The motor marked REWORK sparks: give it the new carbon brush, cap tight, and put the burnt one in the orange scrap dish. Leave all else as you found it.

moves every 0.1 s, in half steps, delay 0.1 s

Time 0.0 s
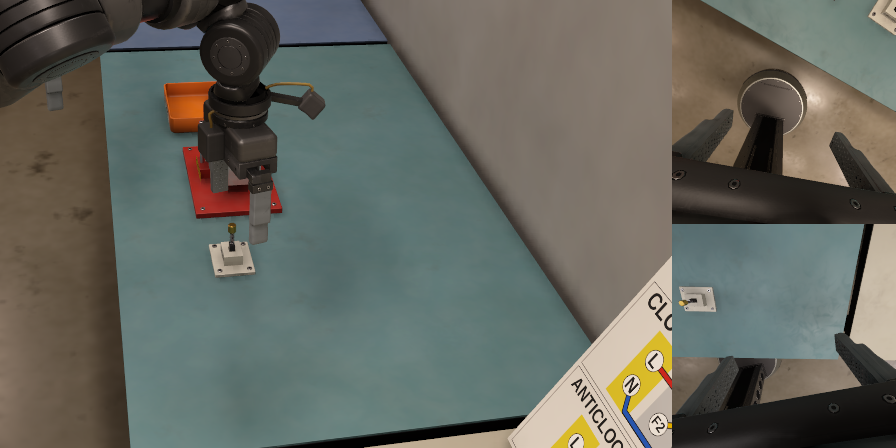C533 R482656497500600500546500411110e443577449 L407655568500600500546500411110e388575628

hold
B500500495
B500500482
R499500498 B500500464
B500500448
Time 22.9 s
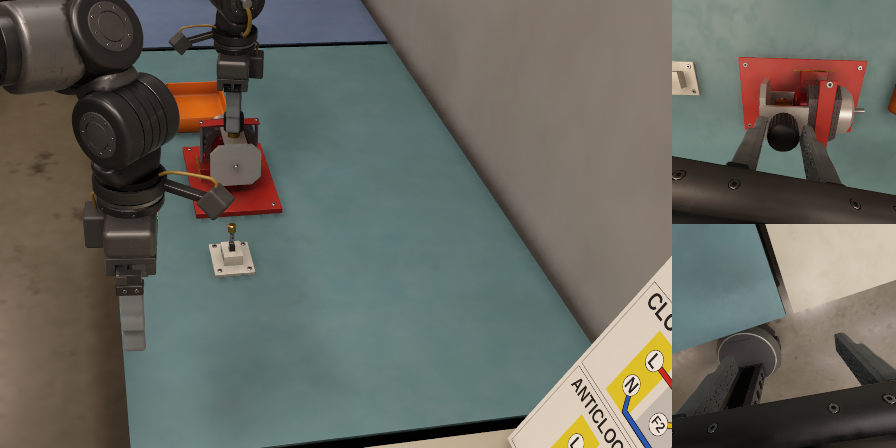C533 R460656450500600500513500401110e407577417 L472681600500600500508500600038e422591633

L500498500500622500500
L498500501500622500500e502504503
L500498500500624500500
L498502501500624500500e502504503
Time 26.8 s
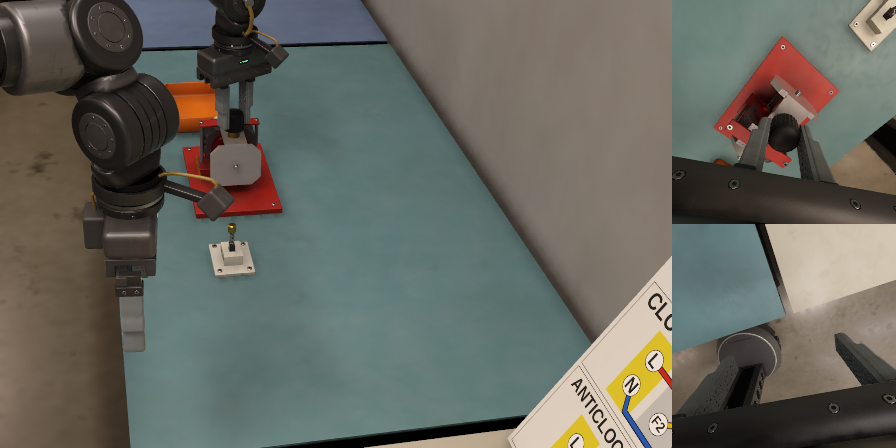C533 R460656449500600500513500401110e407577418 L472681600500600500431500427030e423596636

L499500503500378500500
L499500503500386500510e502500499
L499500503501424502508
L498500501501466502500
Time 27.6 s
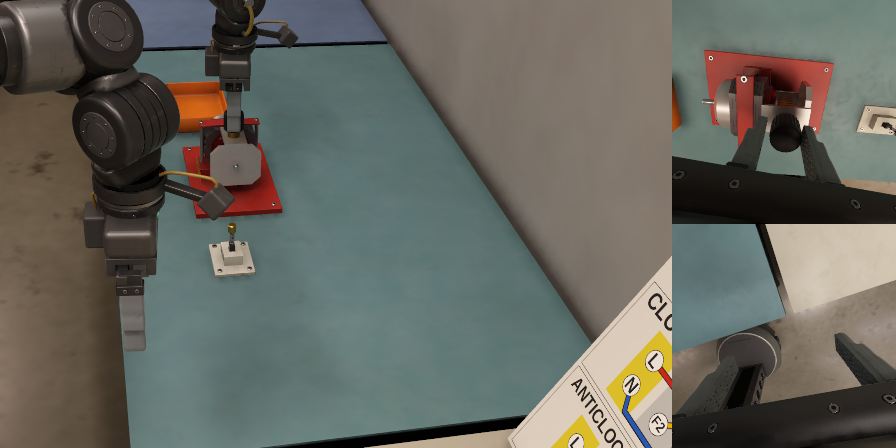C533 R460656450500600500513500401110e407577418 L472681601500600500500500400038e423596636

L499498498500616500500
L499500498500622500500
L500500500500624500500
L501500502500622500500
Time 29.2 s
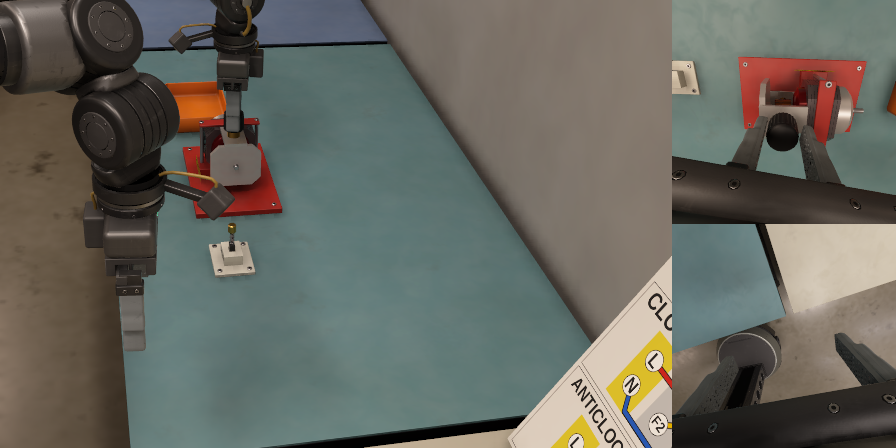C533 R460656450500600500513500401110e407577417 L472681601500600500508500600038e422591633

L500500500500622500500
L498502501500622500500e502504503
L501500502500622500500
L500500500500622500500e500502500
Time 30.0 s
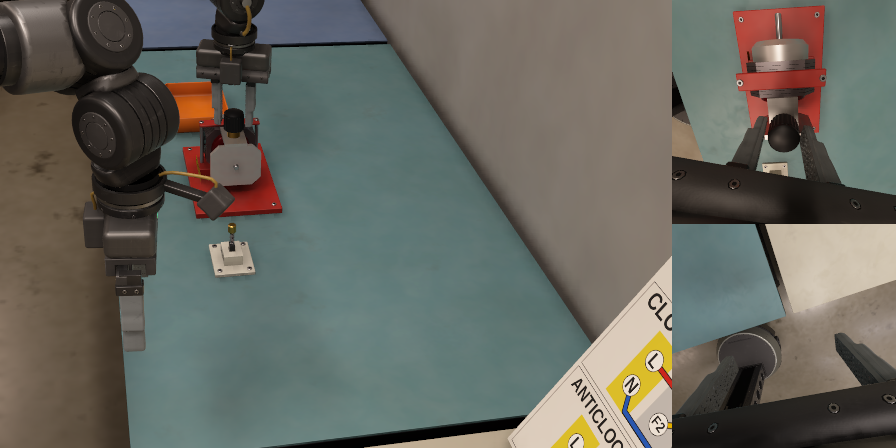C533 R460656450500600500513500401110e407577418 L472681601500600500598500482038e422591633

hold
L500498500500500500483
hold
hold
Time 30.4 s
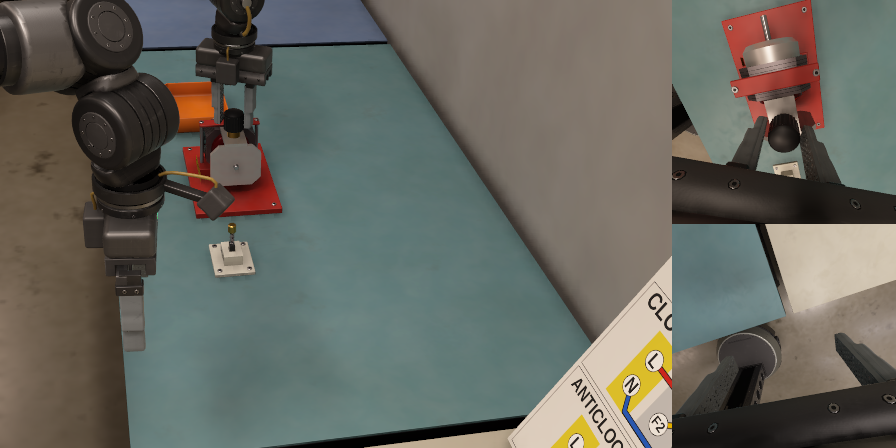C533 R460656450500600500513500401110e407577418 L472681601500600500598500479034e422591633

hold
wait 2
L500500500500454500500
L500500500500406500500
L500500500500380500500
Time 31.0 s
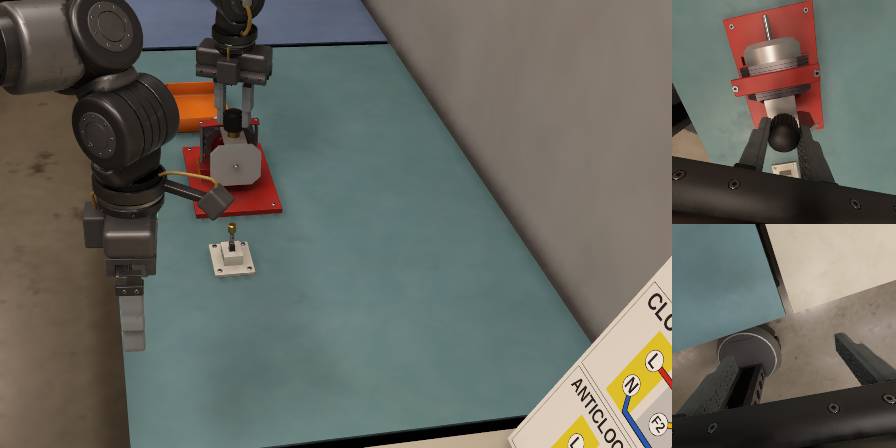C533 R460656450500600500513500401110e407577418 L472681601500600500599500489030e422591633

L500500500500378500500
L500500500500378500500e505514509
L500500500500378500500e502506503
L500500500500378500500e500500500
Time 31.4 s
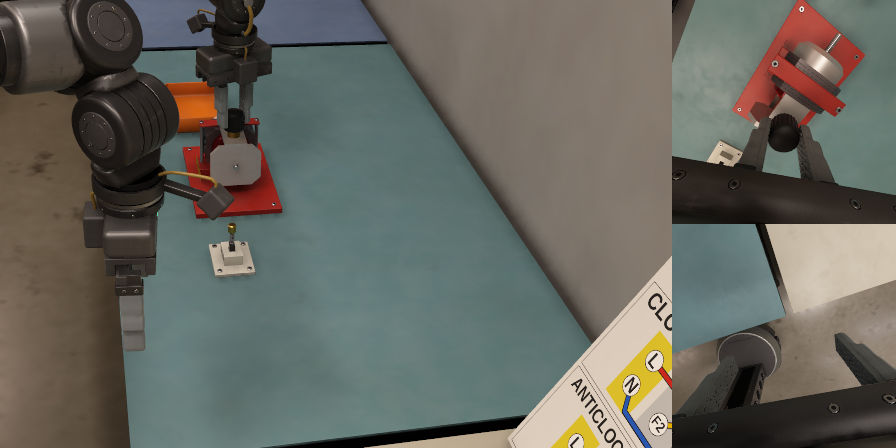C533 R460656450500600500513500401110e407577418 L472681601500600500576500565030e423596636

L500500500500376500500e500500500
L501500502500378500500e498498501
L501500502500378500500e500500500
L501500502500378500500e500500500
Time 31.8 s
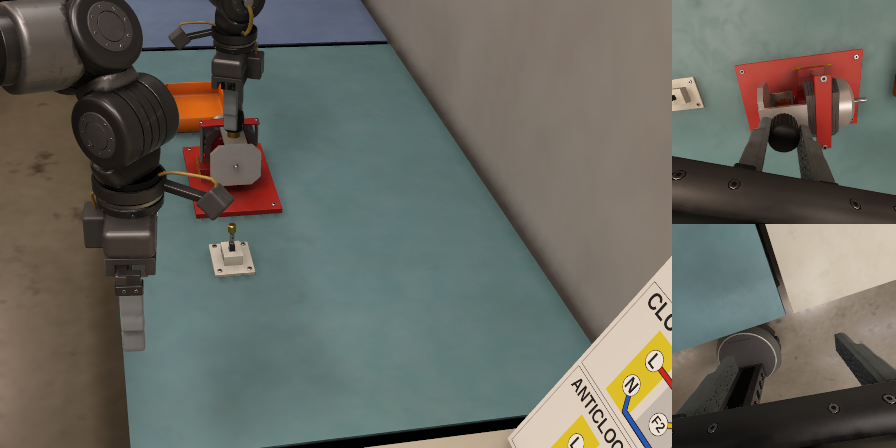C533 R460656450500600500513500401110e407577418 L472680600500600500502500600030e423596636

L501500502500376500500e499500503
L501500502500378500500e498498501
L501500502500376500500e500500500
L501500502500376500500e498498501
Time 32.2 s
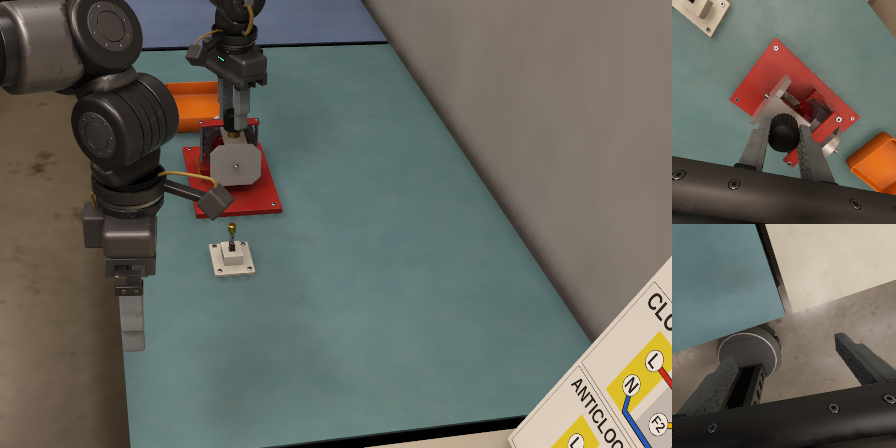C533 R460656450500600500513500401110e407577417 L472680600500600500428500569030e423596636

L499500503500376500500e500500500
L499500503502378499500e500500500
L499500503500378500500e500500500
L499500503500378500500e500498500
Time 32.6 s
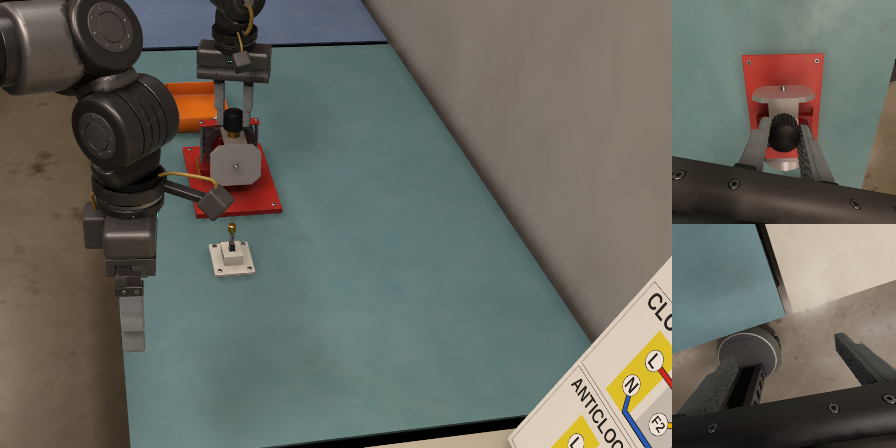C533 R460656450500600500513500401110e407577418 L472680600500600500402500482030e423596636

L499498503500376500500e500500500
L499498503500376500500e500498500
L499496503500376500500e500500500
L498496501500378500500
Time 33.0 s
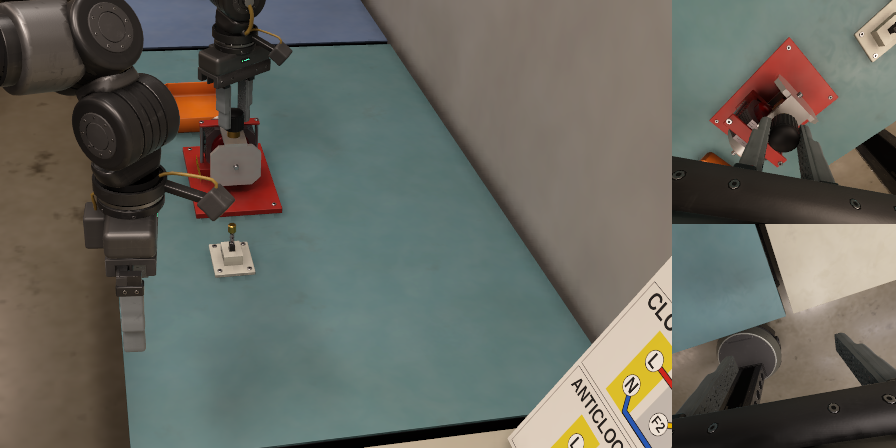C533 R460656450500600500513500401110e407577418 L473680600500600500440500420030e423595636

L498498501500386500500e500500500
L499500503500424500500
L498498501501466502500
hold
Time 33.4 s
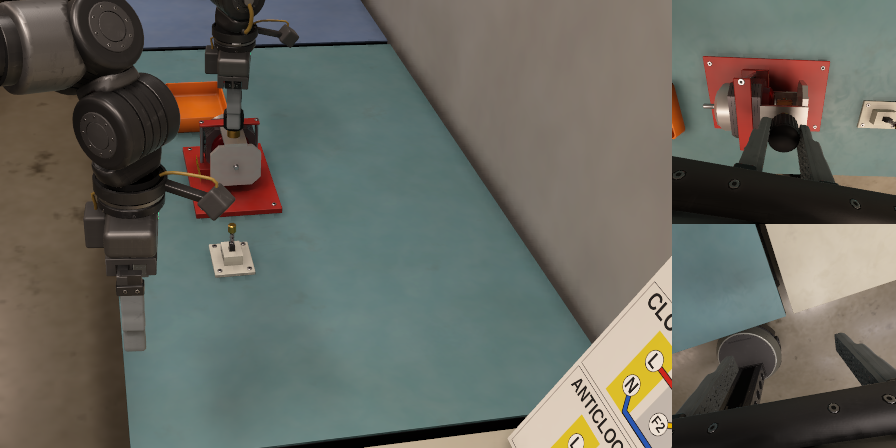C533 R460656450500600500513500401110e407577418 L473680600500600500507500400030e423595636

hold
hold
L498486501
L496470497
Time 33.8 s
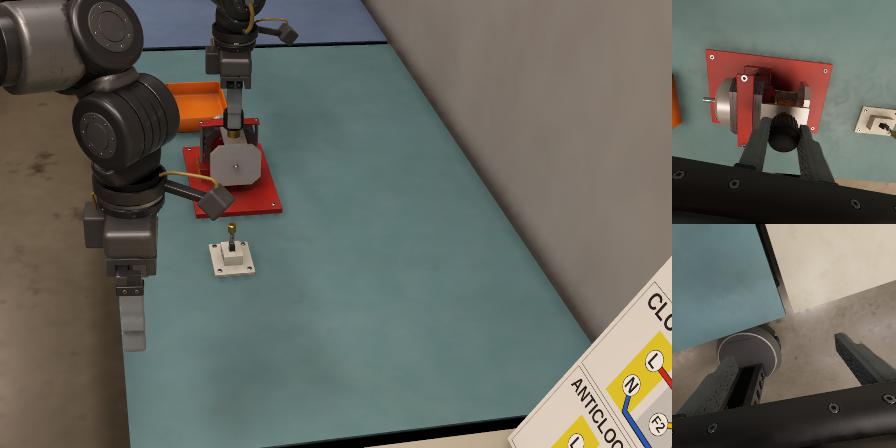C533 R460656450500600500513500401110e407577418 L473679600500600500511500401030e423595636

L486460483500504500500
L472460463500510500500
L458474437500518500500e489472481
L446490420500524500500e495478475
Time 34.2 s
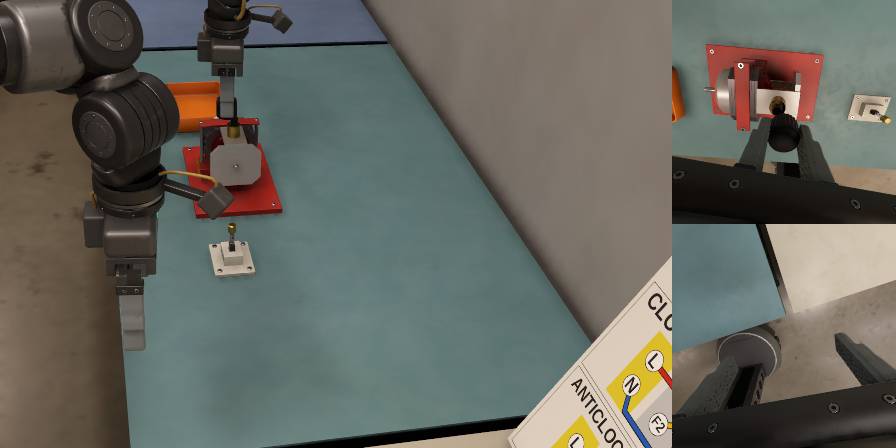C533 R460656450500600500513500401110e407577418 L469673596500600500507500400030e422592634

L439502411500530500500e501486470
L438510413498530501500e508494468
L444532419498532501500
L452556431498532501500
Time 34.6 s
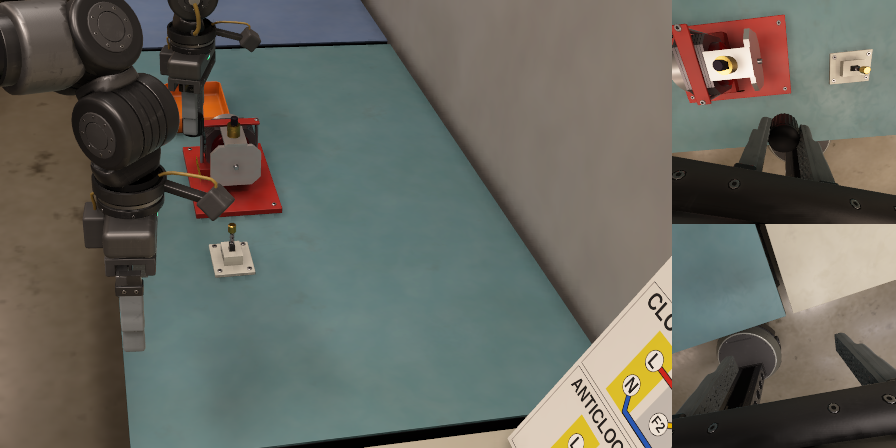C533 R460656450500600500513500401110e407577418 L456675577500600500484500401030e422589627

L467582452500530500500
L482598471500530500500
L491606489498530501500e533562486
L496604497498530501500
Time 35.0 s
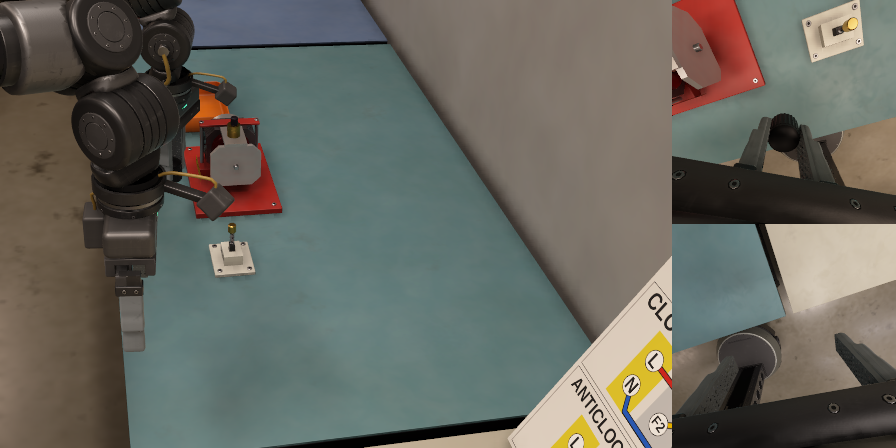C533 R460656449500600500513500401110e407577418 L451690570500600500466500406030e427596623

L498592501500522500500
L500574500500514500500
L500550500
L500534500499502498516
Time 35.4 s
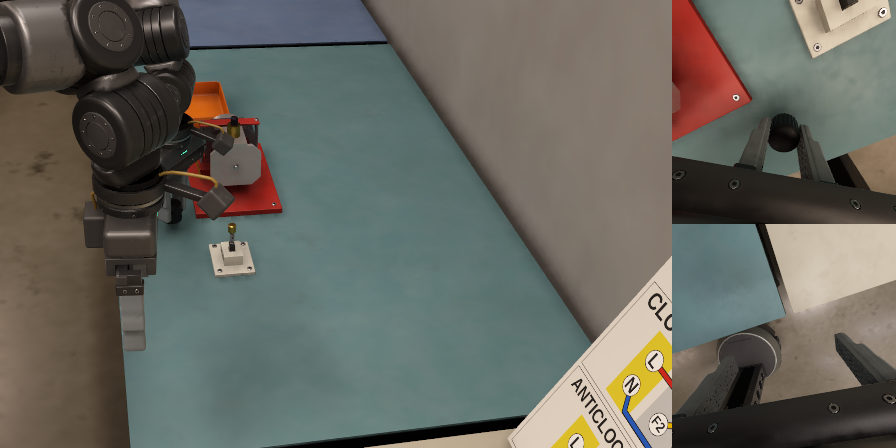C533 R460656450500600500513500401110e407577417 L451707570499600500454500411030e433608621

L500516500
hold
L498500501
hold
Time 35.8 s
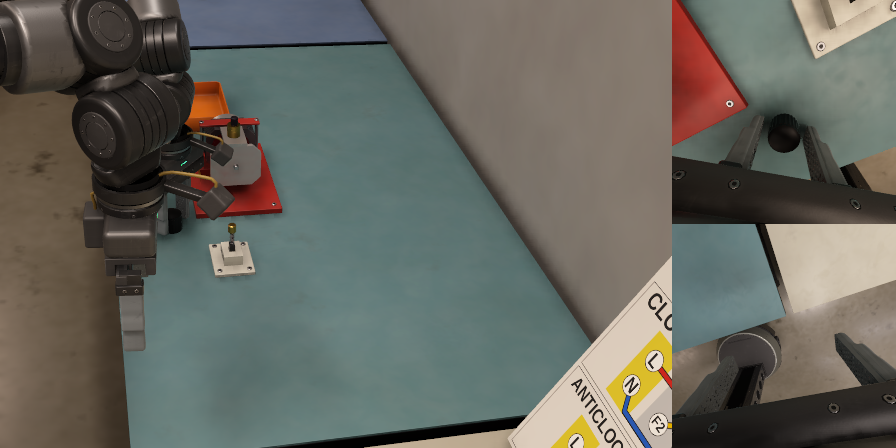C533 R460656450500600500513500401110e407577417 L451710570500600500454500411046e434611621

hold
hold
L500478500
L500454500
L500422500e479440503
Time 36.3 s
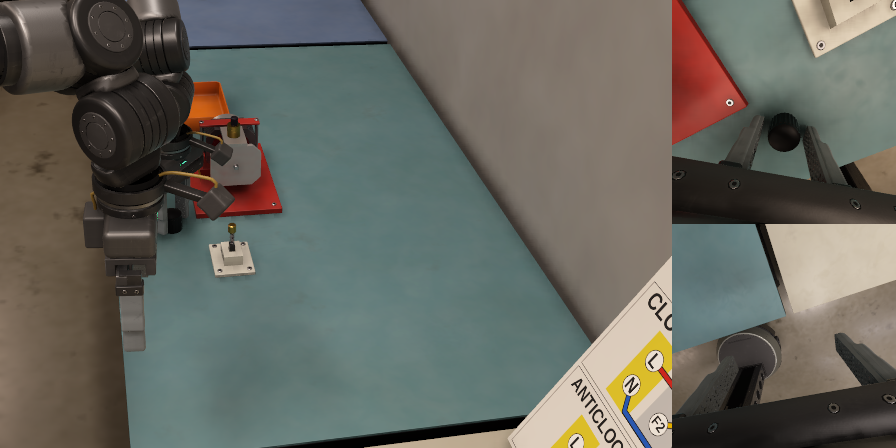C533 R460656450500600500513500401110e407577417 L451708570500600500454500411046e433609622

L500402500500500500482
L501386502
L504384507
L519394526
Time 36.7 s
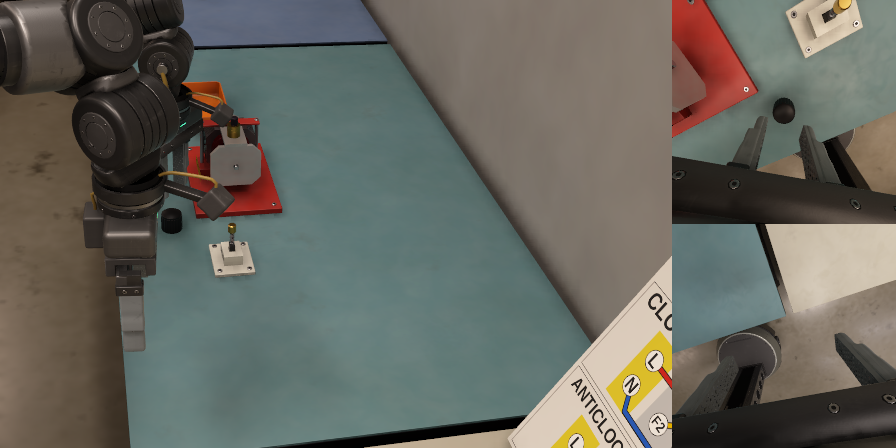C533 R460656450500600500513500401110e407577418 L451691570500600500454500411030e428598623

L534410549501500502500e462444521
L551442575e470464528
L560470588
L568492597
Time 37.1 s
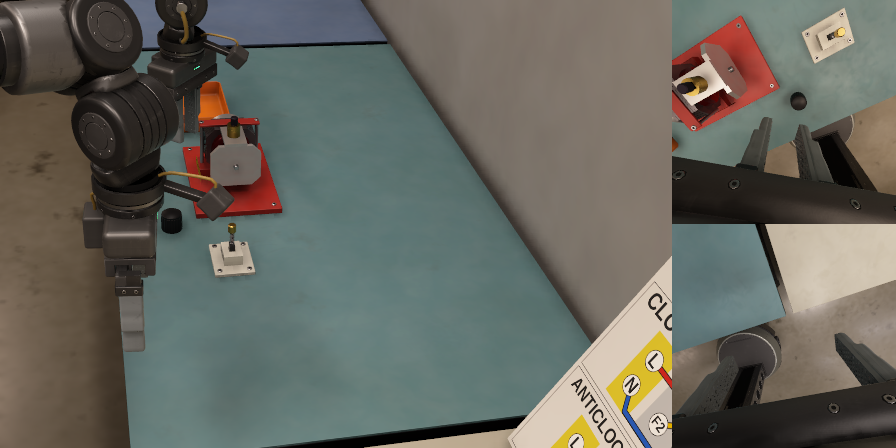C533 R460656450500600500513500401110e407577418 L457673578500600500453500411028e421587627

L567502596
L556518581
L539532558
L521540530
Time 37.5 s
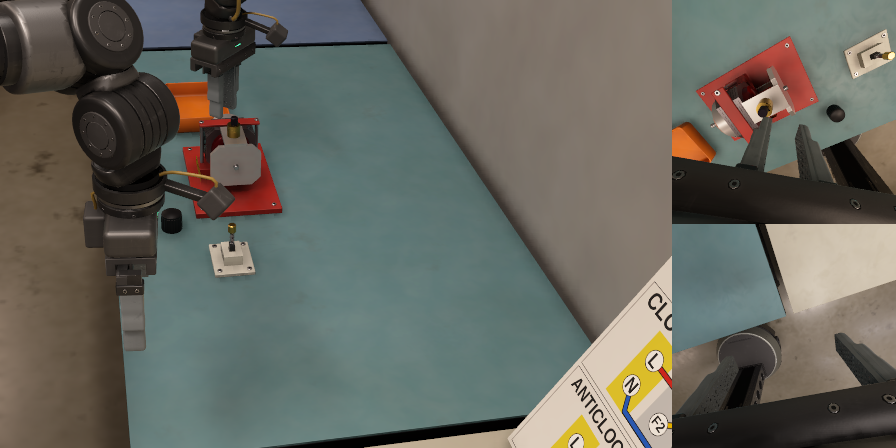C533 R460656450500600500513500401110e407577418 L470673596499600500454499411028e421589633

L509538511
L501524502
hold
hold
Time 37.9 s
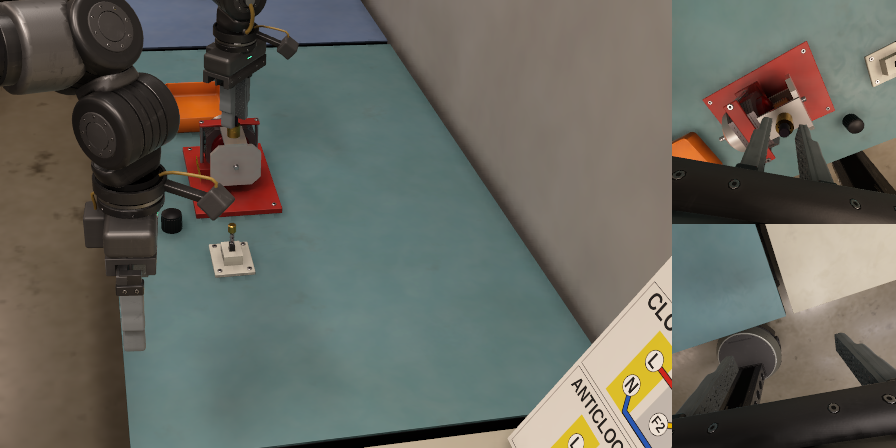C533 R460656450500600500513500401110e407577418 L473680600500600500454500411028e423594634

L500498500500500500472
hold
L500500500
hold
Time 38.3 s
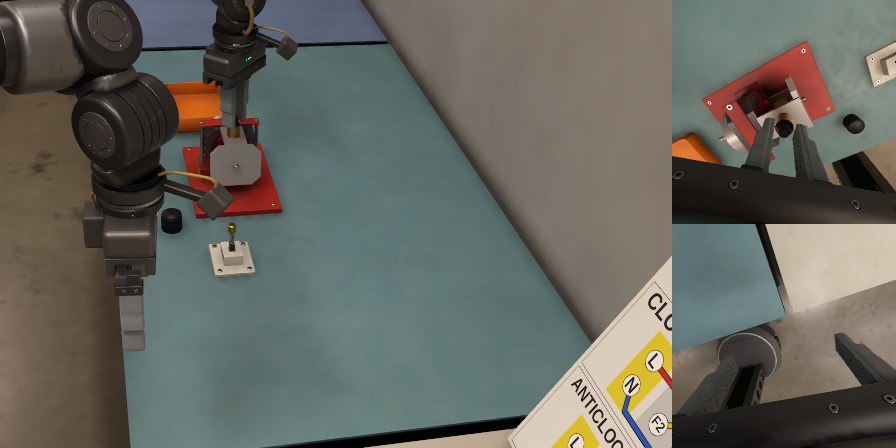C533 R460656450500600500513500401110e407577418 L473680600500600500454500411011e423594634

hold
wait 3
L500482500
L500462500e486472492
L499440498
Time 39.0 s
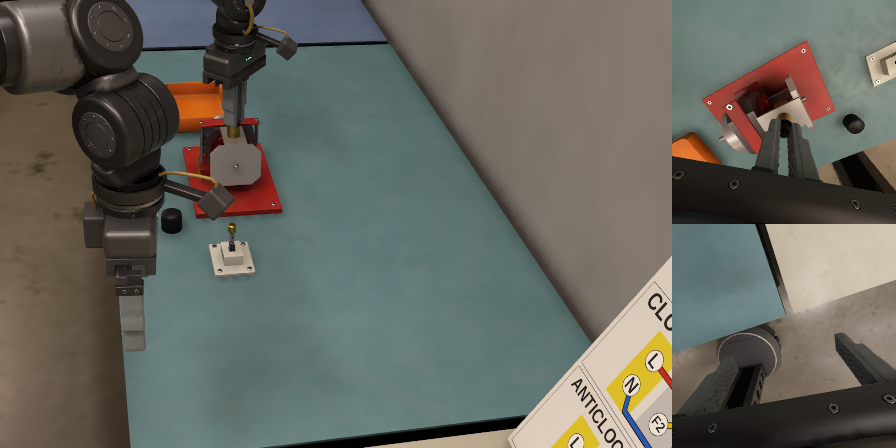C533 R460656450500600500513500401110e407577418 L473679600500600500454500411011e423593634

L497432504
L490436524496502497500
L483448548492506493500
L473470575484510488500
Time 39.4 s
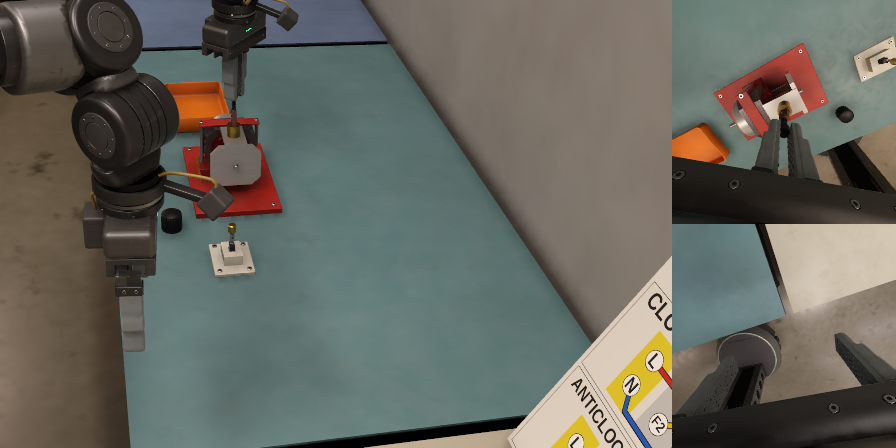C533 R460656449500600500513500401110e407577418 L472667602500600499453500412011e418586634

L466488592480514484500
L461500599478516480500e411522641
L462504601477518479500e403532634
L464512596478516478500e401544622
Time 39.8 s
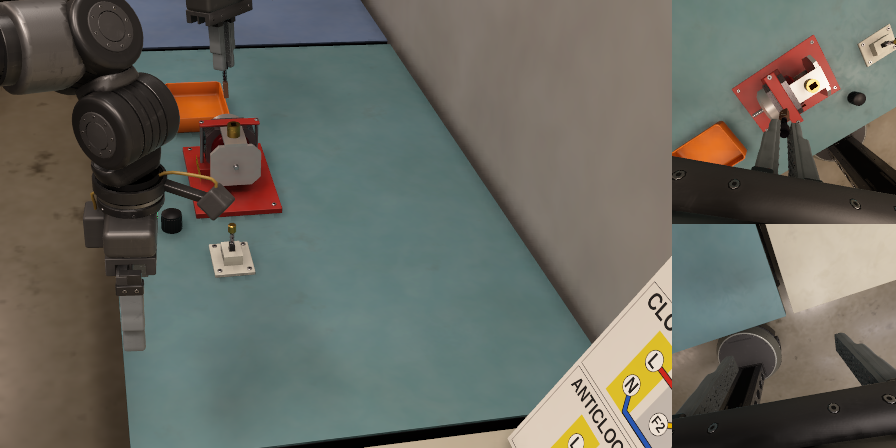C533 R460656450500600500513500401110e407577418 L465664621512598485444494417011e399588664

L466520595478516478500e401558610
L466530592480516477500e405576601
L466540592480516477500e406592594
L468550586480514477500
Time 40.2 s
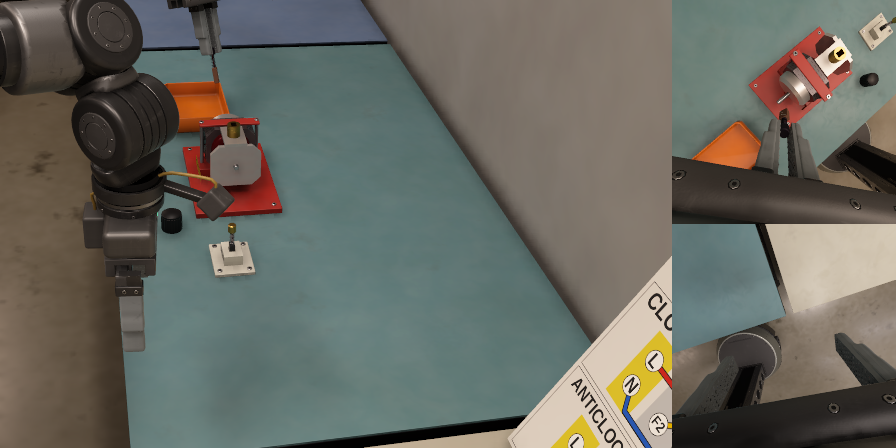C533 R460656450500600500513500401110e407577418 L459667637522593471435492425011e385598680

L470558581480514477500
L471564576482514476500e416594551
L472566573483514473500
L474566572483512473500
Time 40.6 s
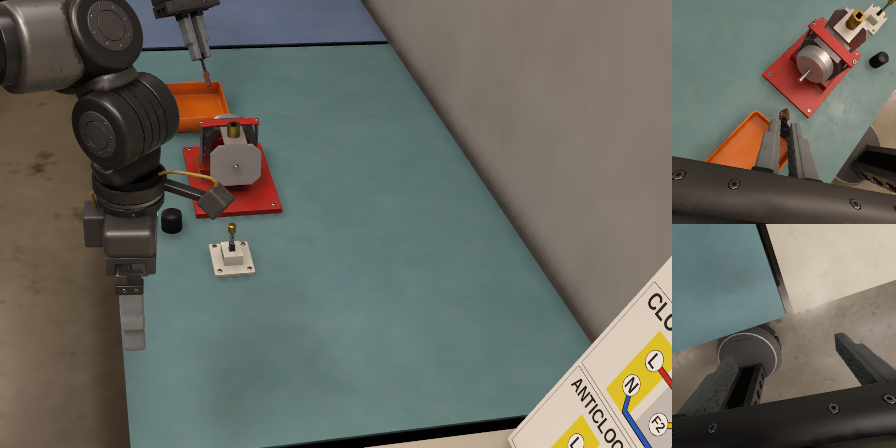C533 R460656450500600500513500401110e407577418 L453678653533583456426493433011e368616693

L475562566485510477500
L481548552490508483500
L485534536494504490500
L494516517
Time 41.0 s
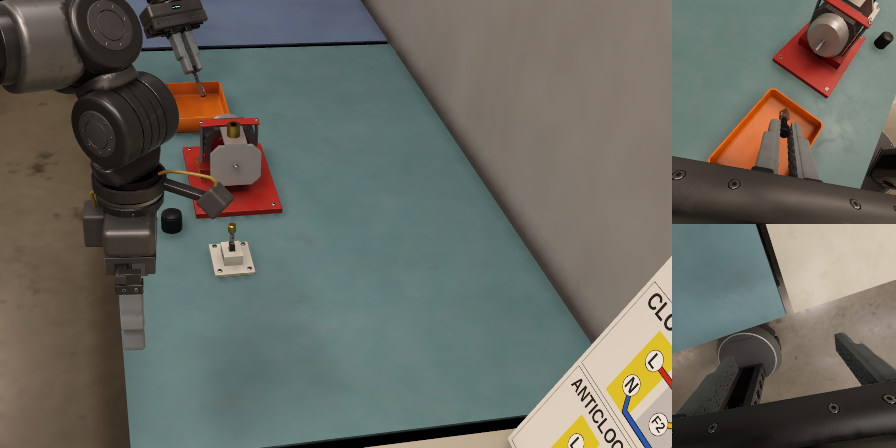C533 R460656450500600500513500401110e407577418 L448690666542572445421499439011e356629698

L497506506
hold
hold
hold
L502520499
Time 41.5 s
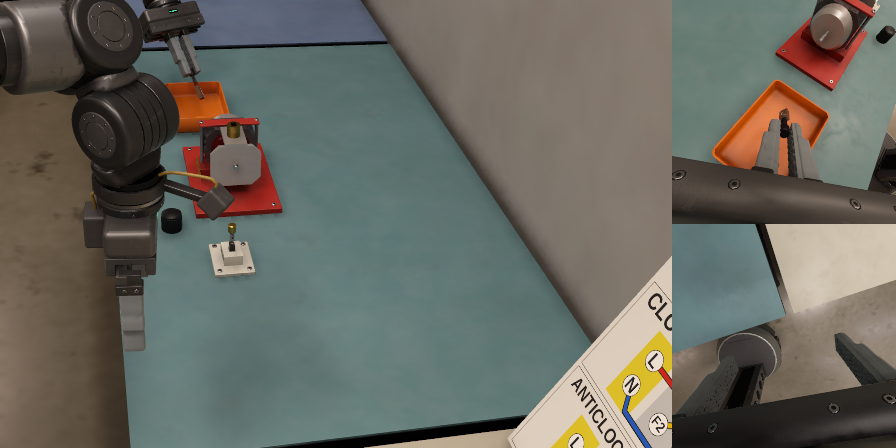C533 R460656450500600500513500401110e407577418 L448692669543571444421500439011e354630698

L502538499
L500548500
L500540500500500500520
L500524500
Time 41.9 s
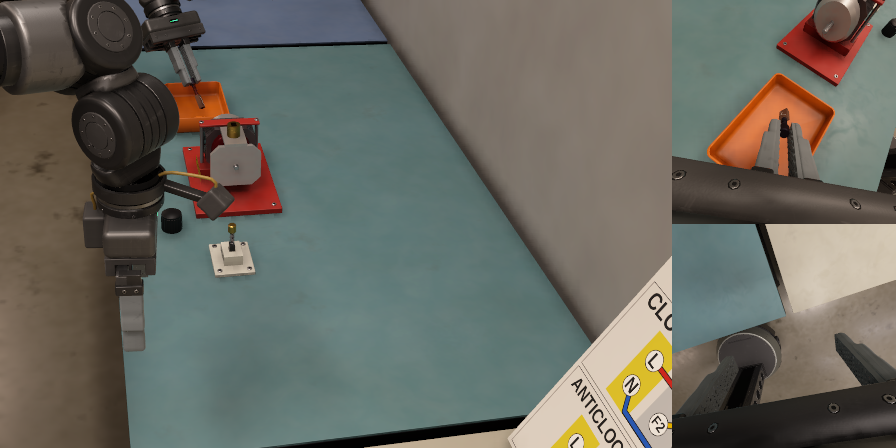C533 R460656450500600500513500401110e407577418 L448698669543571444420500439011e356632698

L500508500
hold
hold
hold
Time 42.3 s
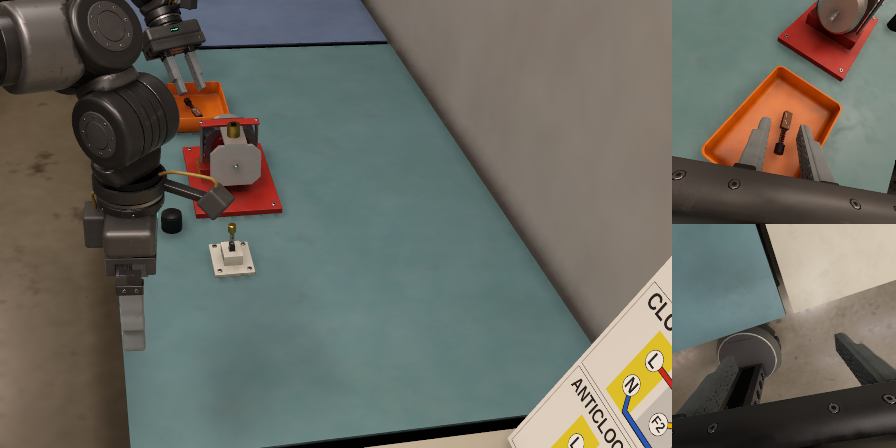C533 R460656450500600500513500401110e407577418 L448701669542571444420500439031e356632698

hold
hold
L502480492
L504458482
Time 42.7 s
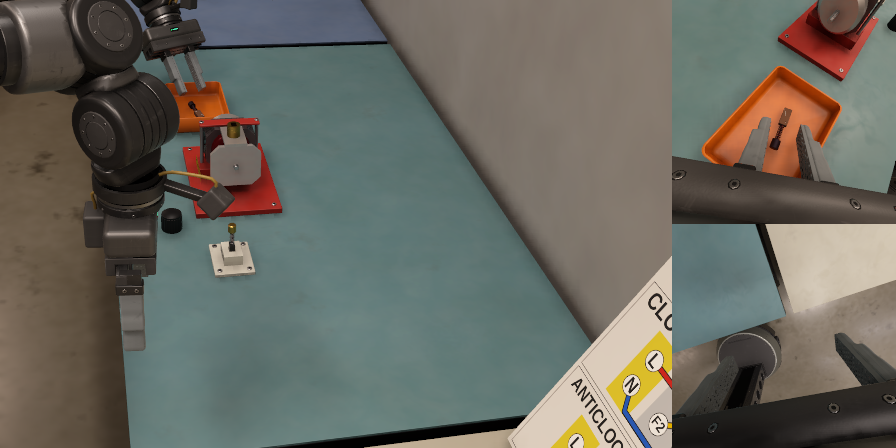C533 R460656450500600500513500401110e407577418 L448701669543571444420500439031e356632698

L507432471504496507500
L508414461506490515500
L512406448510488522500
L514410435509486525500
